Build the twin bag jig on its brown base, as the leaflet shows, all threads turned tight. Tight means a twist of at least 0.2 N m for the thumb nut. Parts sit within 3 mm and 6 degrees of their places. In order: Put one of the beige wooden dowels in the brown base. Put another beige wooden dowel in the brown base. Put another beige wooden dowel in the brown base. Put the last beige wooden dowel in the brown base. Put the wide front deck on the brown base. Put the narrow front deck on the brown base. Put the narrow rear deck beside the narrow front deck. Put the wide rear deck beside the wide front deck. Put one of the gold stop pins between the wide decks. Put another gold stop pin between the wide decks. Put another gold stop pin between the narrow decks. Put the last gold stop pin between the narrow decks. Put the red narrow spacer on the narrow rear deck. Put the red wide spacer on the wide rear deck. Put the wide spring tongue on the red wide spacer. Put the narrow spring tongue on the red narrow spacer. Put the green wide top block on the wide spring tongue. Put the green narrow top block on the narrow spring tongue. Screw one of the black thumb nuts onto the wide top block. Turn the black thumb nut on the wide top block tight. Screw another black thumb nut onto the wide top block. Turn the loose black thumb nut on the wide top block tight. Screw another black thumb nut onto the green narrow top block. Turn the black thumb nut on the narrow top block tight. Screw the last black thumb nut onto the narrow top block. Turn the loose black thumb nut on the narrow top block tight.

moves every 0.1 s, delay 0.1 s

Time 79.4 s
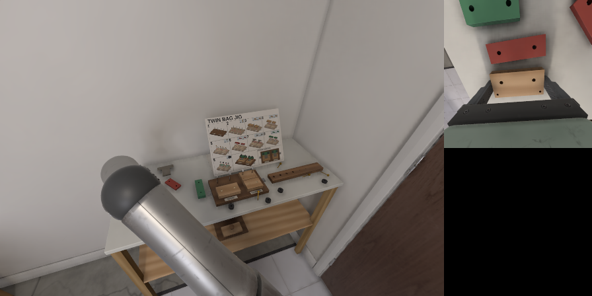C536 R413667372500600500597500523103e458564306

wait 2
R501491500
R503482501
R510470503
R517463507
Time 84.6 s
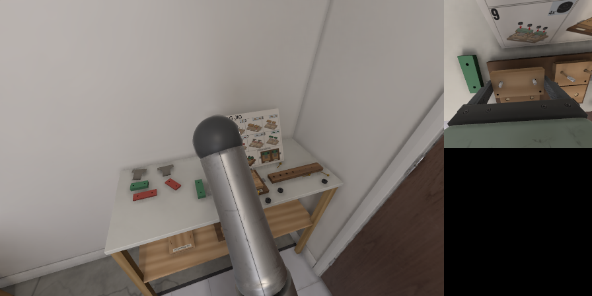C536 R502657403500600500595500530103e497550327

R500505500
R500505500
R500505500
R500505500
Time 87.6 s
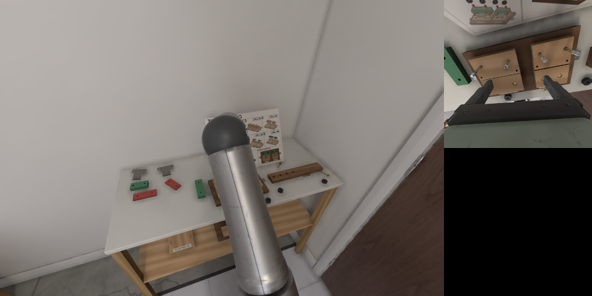C536 R524653394502596473600500508093e504553333

R546500478477518500460
R537500482480516501460
R525500488485512501466
R513501493491507501500
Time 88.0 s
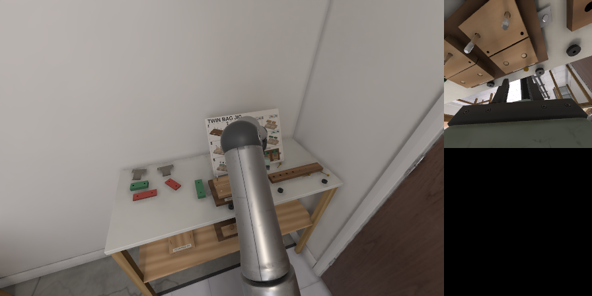C536 R539653387492586449599500486019e513562343

R505501497496502500500
hold
hold
R500505500500501500500
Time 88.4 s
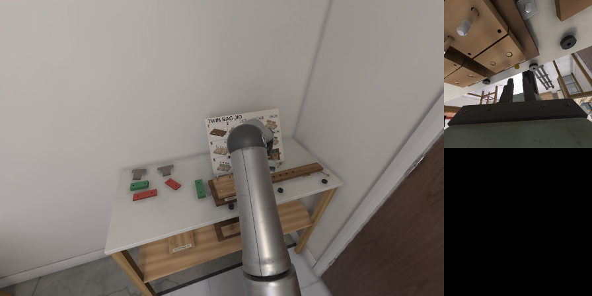C536 R541653385490582444598500482019e515564344

R500511500
R500516501500501500500e497509506
R500519500
R500515500500501500500
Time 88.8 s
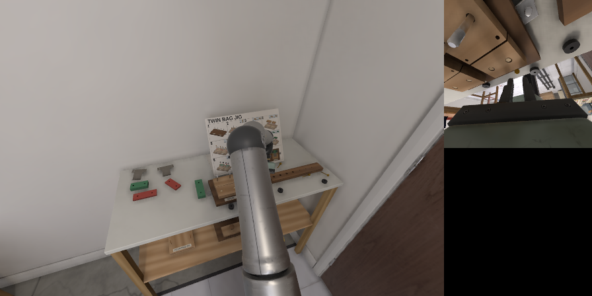C536 R541660385489582444598500481019e514567347

R500508500
R500503500
hold
R500500500
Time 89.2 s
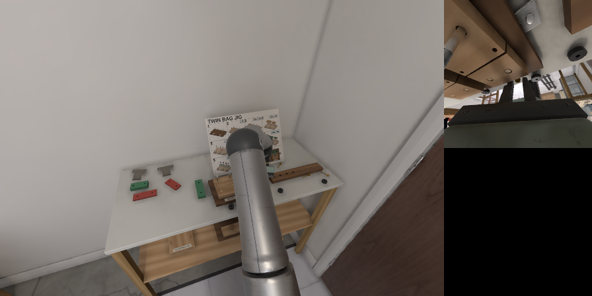C536 R541662385489582444598500480019e514569347

R500500500501500500481
hold
hold
hold
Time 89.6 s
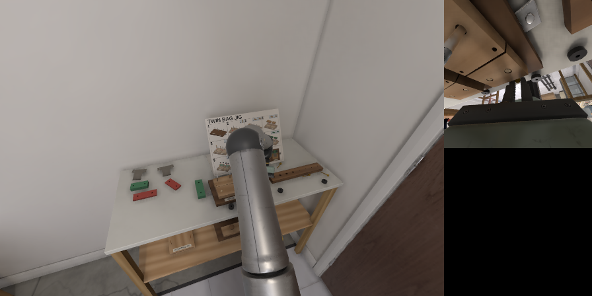C536 R541662385489583445598500480011e514568347

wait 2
R499492500
R497484500501499500500
R490475500507498499500
R482469501513497498500
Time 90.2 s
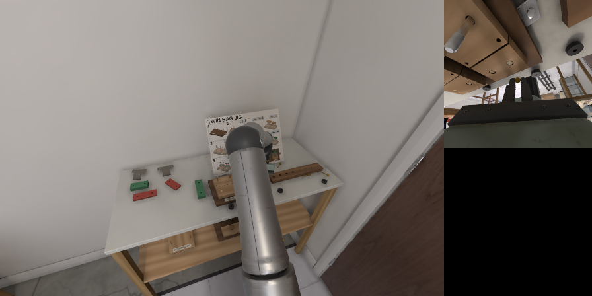C536 R539656385490585449598500481011e512562343

R472472503519495497500
R463482506523494496500
R458490507525494497500
R456495508526493498500
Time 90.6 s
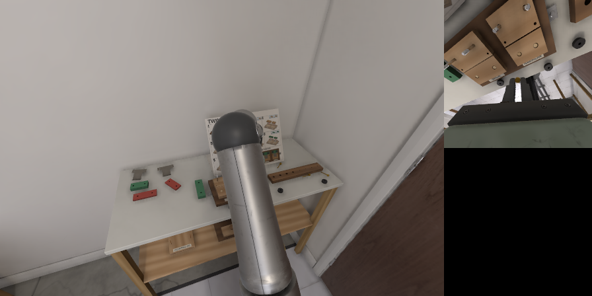C536 R521647388498599484600500491011e504545324

R454498510526494498500
R452499510525494499500e486483463
R454500509524494500500
R456501508522495500500
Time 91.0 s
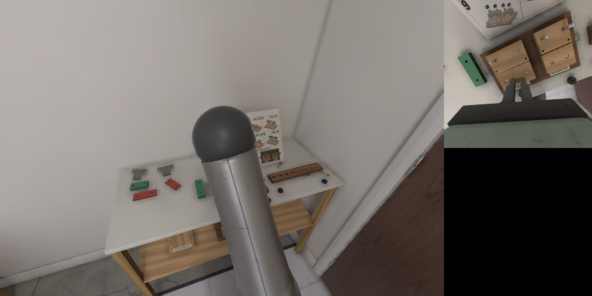C536 R501646392500598521600500500011e498536308

R467502506516496500500
R481503503509497500500
R492502502504499500500
hold
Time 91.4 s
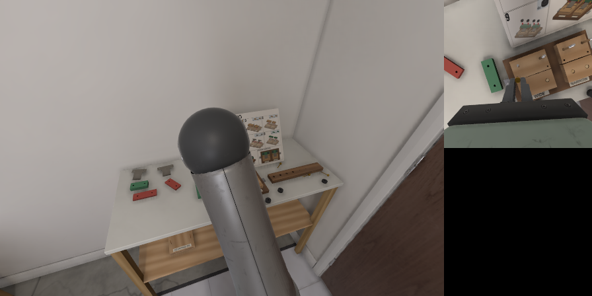C536 R493647394499594533600499504011e496535304

hold
hold
hold
R500501499
R500503499
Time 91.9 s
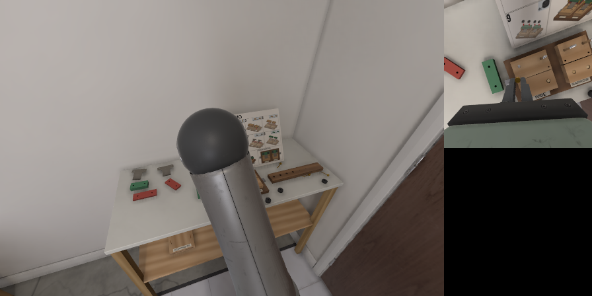C536 R493647394499594533600500503011e496535304

R500504500499500501500
R501505500498500501500
R501505500
R499505499499499500500
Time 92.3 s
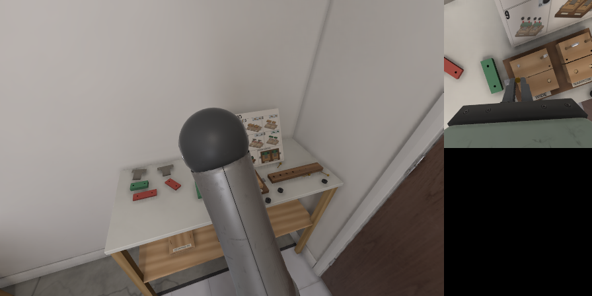C536 R493649394498595532600501503011e496536305

R500505499499500500500
R501505500
R500505500
R500505500
